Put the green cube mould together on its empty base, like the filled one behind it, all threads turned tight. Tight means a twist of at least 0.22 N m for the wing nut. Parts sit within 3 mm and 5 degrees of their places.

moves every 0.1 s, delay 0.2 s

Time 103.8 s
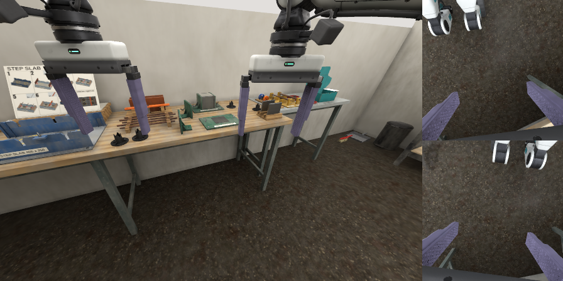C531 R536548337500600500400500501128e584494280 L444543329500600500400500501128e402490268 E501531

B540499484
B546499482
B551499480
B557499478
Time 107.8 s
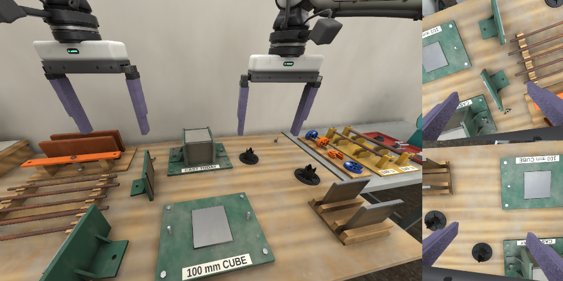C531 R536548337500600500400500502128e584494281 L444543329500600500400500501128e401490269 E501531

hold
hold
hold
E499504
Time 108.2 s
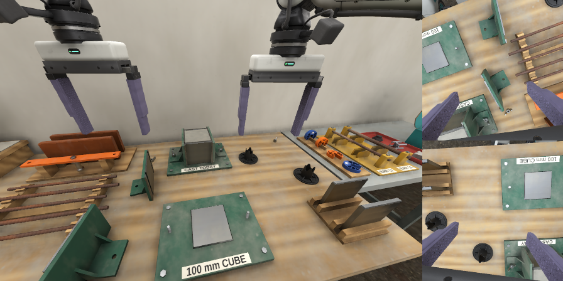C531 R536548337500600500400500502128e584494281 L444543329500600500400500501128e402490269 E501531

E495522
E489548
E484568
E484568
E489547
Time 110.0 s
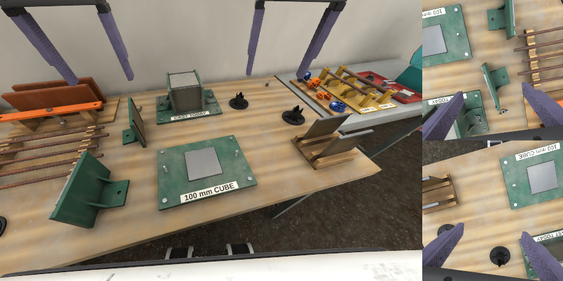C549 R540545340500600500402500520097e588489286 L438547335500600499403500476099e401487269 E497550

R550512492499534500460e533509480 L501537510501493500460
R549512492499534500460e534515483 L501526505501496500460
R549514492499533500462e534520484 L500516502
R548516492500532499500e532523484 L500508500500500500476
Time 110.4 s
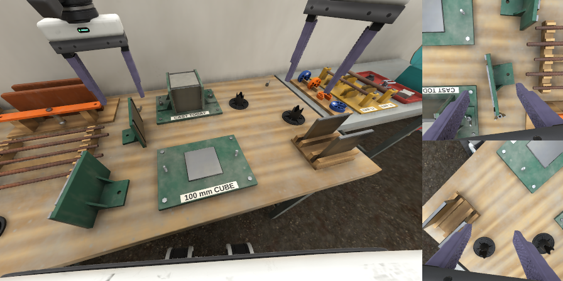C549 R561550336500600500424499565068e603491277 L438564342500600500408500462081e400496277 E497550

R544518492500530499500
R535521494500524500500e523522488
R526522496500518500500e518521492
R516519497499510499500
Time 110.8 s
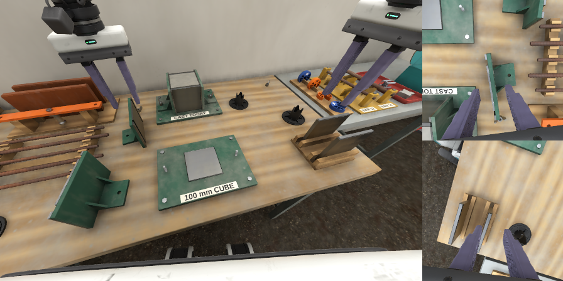C549 R581558333499600500462499592040e617501269 L438567342500600500408500461047e400497277 E497550

R507513499500504499500
R501506500
R500502500500500500500
hold
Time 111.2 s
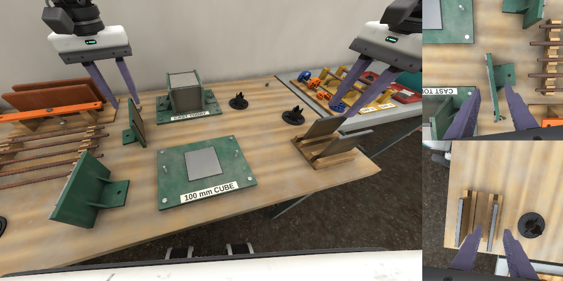C549 R587565332500600500474500597040e623507267 L438568342500600500408500461046e400497277 E497550

hold
L500505500500500500486
L500512500
L499522501
L499528501e493515506
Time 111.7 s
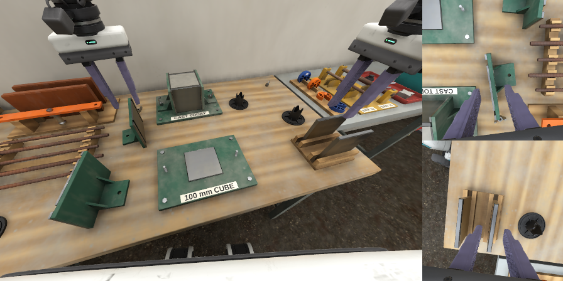C549 R587565332500600500474500597040e623508267 L438568342500600500408500461046e399497278 E497550

L500529500e491519506
L500526500
L500519500
L500512500
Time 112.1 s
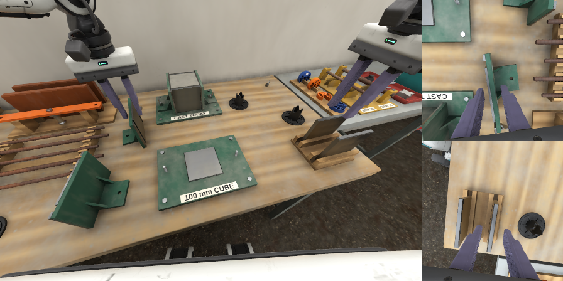C549 R587565332500600500474500597040e623508267 L438579342500600500408500461032e397503280 E497550

L500506500
hold
hold
L500500500500500500468
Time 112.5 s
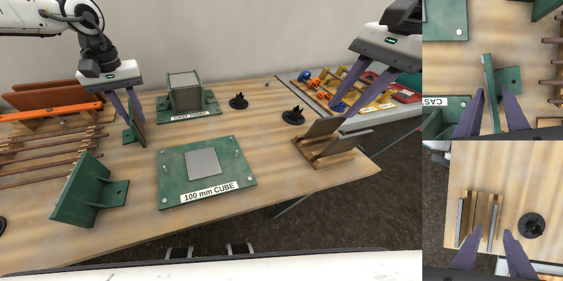C549 R587565332500600500474500597040e623507267 L438585342500600500408500461032e396506281 E497550

hold
hold
hold
hold
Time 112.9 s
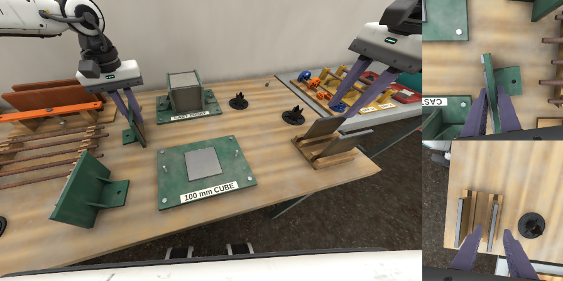C549 R587565332500600500474500597040e623507267 L438585342500600500408500461012e396506281 E497550

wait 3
L500494500
L500487499
L502474498
L506460497
L512449492501501500500
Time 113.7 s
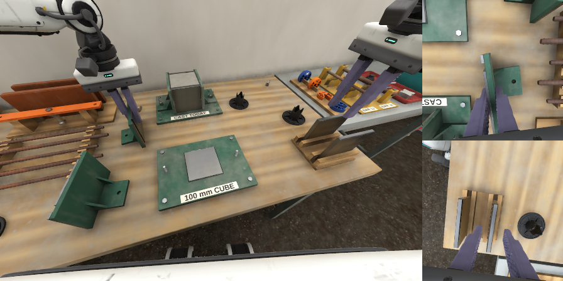C549 R587565332500600500474500597040e623507266 L438583341500600499408500461012e396505280 E497550

L519450485500502500500e509478491
L528460477500503500500e510478491
L534472470500504500500e509481491
L537481467500504500500e509484493
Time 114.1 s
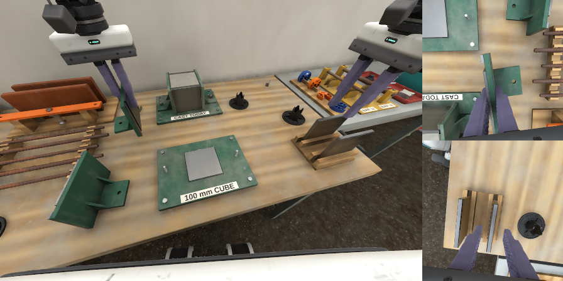C549 R587565332500600500474500597040e623507267 L444565337500600500407500463012e398499277 E497550

L539488465500504500500e511486495
L540495465500504500500e513488498
L540500465500503500500e516489500
L538506467500503500500e517490502
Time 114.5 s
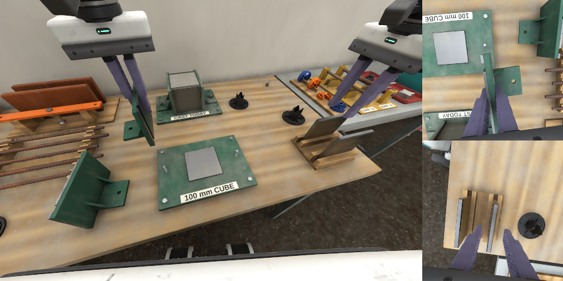C549 R587565332500600500474500597040e623507267 L461559322500600500405500469012e402492274 E497550

L534511470500503500500e518493504
L526518477499503500500e515497507
L518522485e512501508
L509518492e507502507
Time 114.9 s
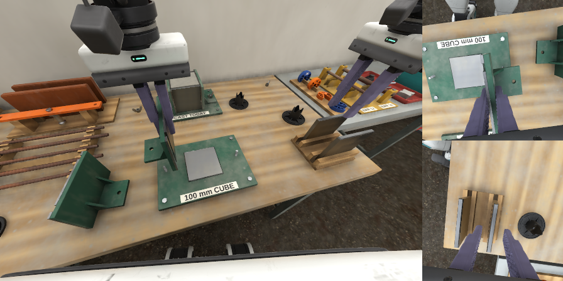C549 R587565332500600500474500597040e623507267 L476564309500600501404500473012e409488275 E497550

L503511497e503502504
L501502500e501501502
L500498500e501500500
Le501499499
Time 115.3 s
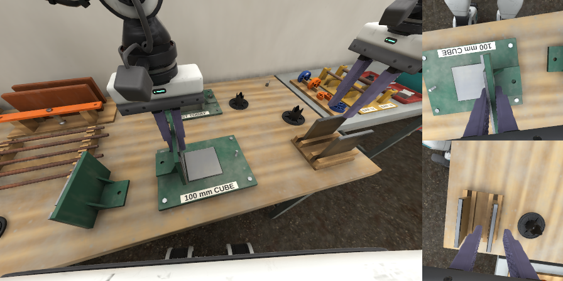C549 R587565332500600500474500597040e623507267 L480573306500600500403500474012e412489278 E497550

hold
L499496500
L499499499
L499503499
L499506499
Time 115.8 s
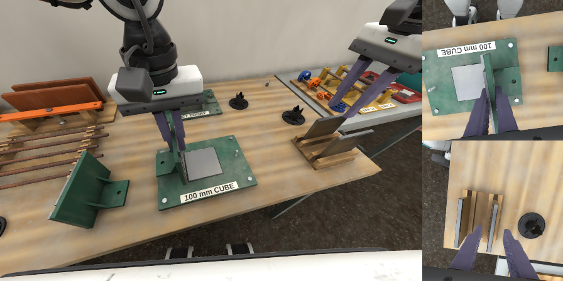C549 R587565332500600500474500597040e623507267 L480573306500600500403500474012e412489278 E497550

L500507500
L500508500
L500509499
L500507499e503501502
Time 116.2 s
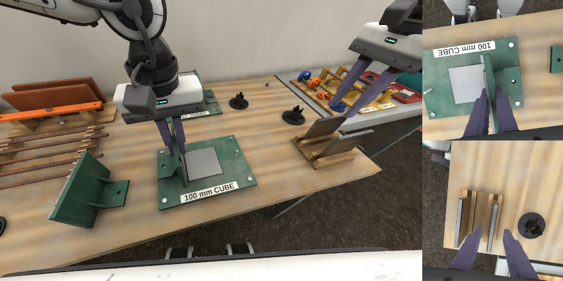C549 R587565332500600500474500597040e623507267 L480578306500600500403500474012e412490279 E497550

L500503500e503499501
L500499500e502499500
Le501499499
hold
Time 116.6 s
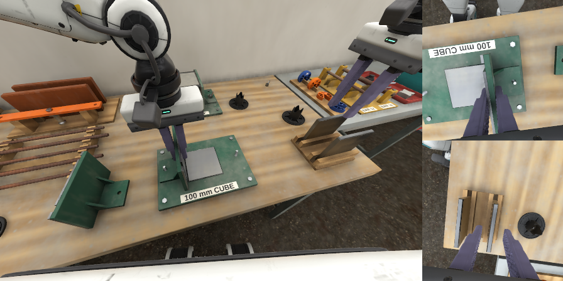C549 R587565332500600500474500597040e623507267 L480582306500600500403500474012e413492281 E497550

hold
L500500499500501500528
hold
L500500499500500500500
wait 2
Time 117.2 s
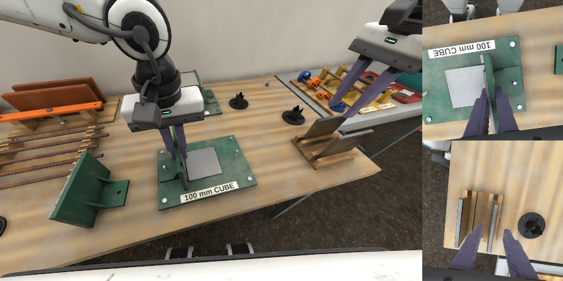C549 R587565332500600500474500597040e623507267 L480582306500600500403500475012e413491281 E497550

hold
hold
L500495500
L500488500
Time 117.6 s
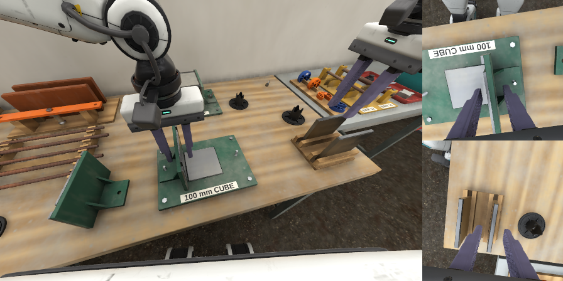C549 R587565332500600500474500597040e623507267 L480582306500600500403500474040e413491281 E497550

L499477500
L497467500e496490488
L492460497e492488483
L484457493500501500506e485490480
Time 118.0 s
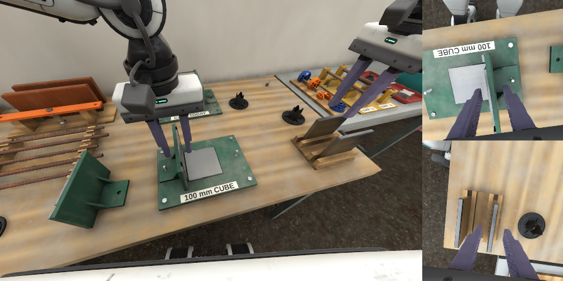C549 R587565332500600500474500597040e623507267 L480575306500600500403500474040e412490279 E497550

L472463488e475495477
L462473485499502500500e467501474
L455485483499503500500
L452494481500503501500
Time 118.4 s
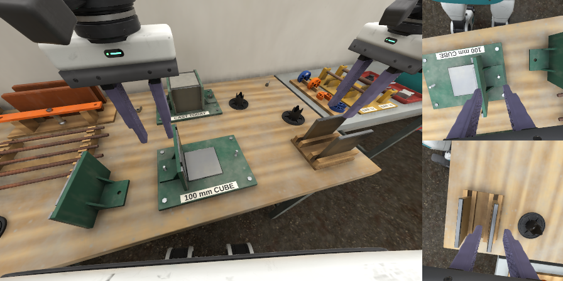C549 R587565332500600500474500597040e623508267 L470558302500600500403501476040e404486270 E497550

L451502480500502501500
L451507480499502501500e461525469
L451512482499503501500e464529468
L454515482e467533470
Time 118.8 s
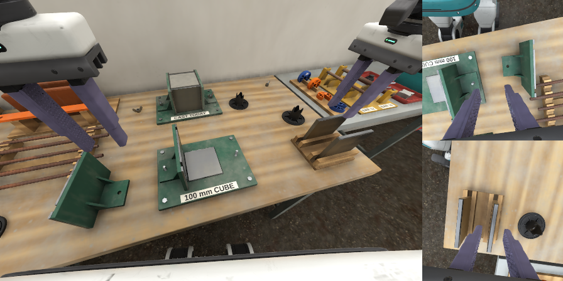C549 R587565332500600500474500597040e623508267 L450556294501600501402501480046e386493258 E497550

L461518485500502501500
L471520489
L483518494
R500500500 L493514497
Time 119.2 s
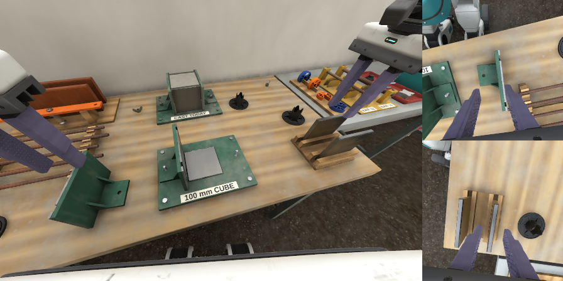C549 R587565332500600500474500597040e623507267 L432563287501600501401501483046e372507245 E497550

L498508499
hold
hold
hold
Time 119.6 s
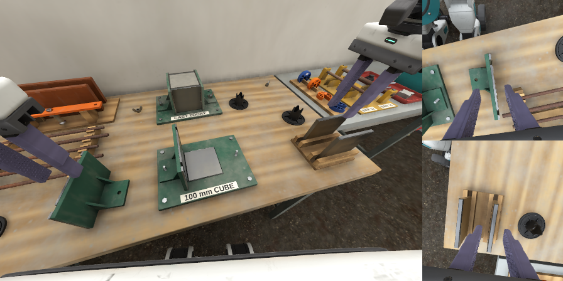C549 R587565332500600500474500597040e623507267 L428568285500600500401500483046e368514242 E497550

L500504500500500500486
L500511500
L500521500
L500528500
L500529500e498508500
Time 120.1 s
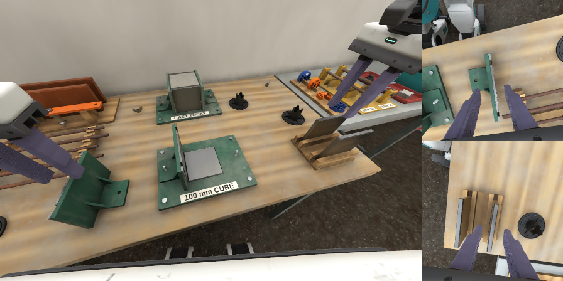C549 R587565332500600500474500597040e623507267 L428570285500600500401500483034e368515242 E497550

L500525500
L500518500
L500512500
L500506500
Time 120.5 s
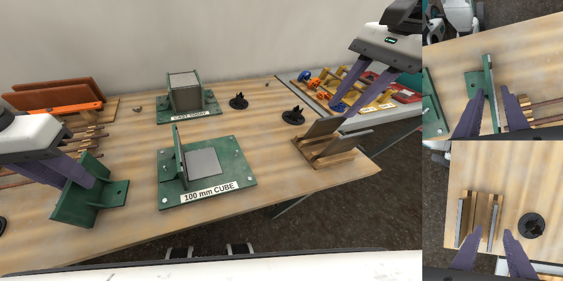C549 R587565332500600500474500597040e623507267 L429581285500600500401500483032e367518242 E497550

hold
hold
L500499500500500500468
hold
hold
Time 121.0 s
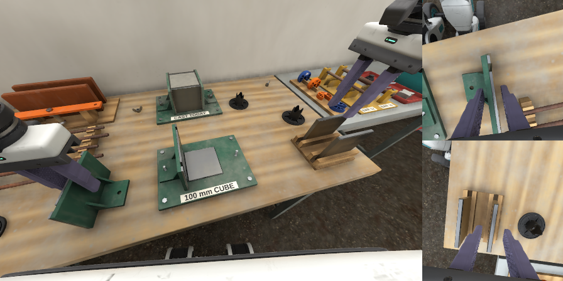C549 R587565332500600500474500597040e623507267 L429585285500600500401500483032e367520242 E497550

hold
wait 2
L500500500500500500500
hold
hold
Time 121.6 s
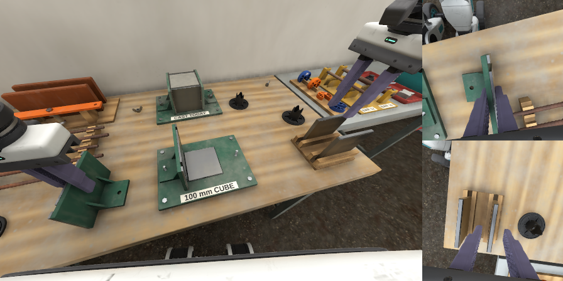C549 R587565332500600500474500597040e623507267 L429585285500600500401500483012e367520242 E497550

L500495500
L500488500
L501474501
L504462502
L509450504e510474504
L514447505e514467507
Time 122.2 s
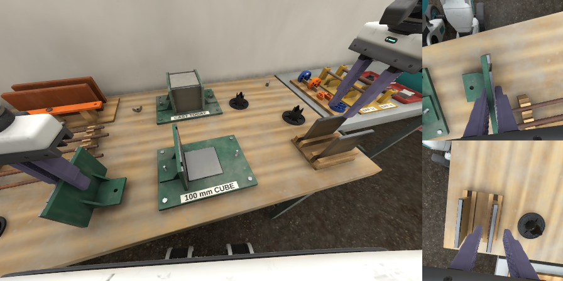C549 R587565332500600500474500597040e623507267 L429578285500600500401500483012e367518242 E497550

L522450508501499500500e519464512
L529457510e524463517
L538464513500499500500e530462520
L544471515501498500500e535465523
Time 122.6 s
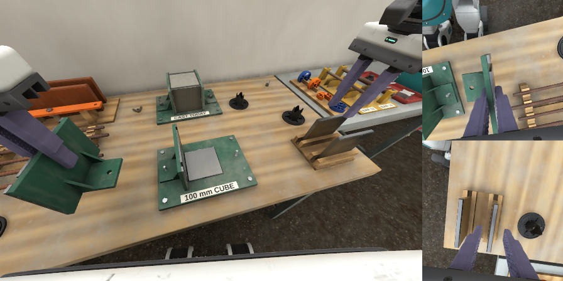C549 R587565332500600500474500597040e623507267 L436558288500600500402500483012e373505246 E497550

L547480516e537470524
L549486517501499499500e539474525
L550490517500498499500e541479525
L550492517e543483524
